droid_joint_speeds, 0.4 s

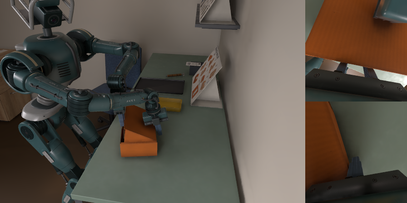R joints 80 13 -94 64 77 -69 -58, 592 -42 825, 21 9 -97, 91 35 23, 0. L joints 89 1 -98 87 85 -83 107, 415 -75 878, 7 3 -100, 36 -93 0, 40. Torso joints 361. Base. Camera 823 -900 1506, -26 83 -50, 96 30 0

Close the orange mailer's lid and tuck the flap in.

[-0.02, 0.11, -0.05, 0.22, -0.25, 0.25, 0.22, 1.00, 0.12, -0.18, -0.15, 0.26, -0.30, -0.10, 0.48, 0.64, -0.002, 0.000, 0.000, 0.000]
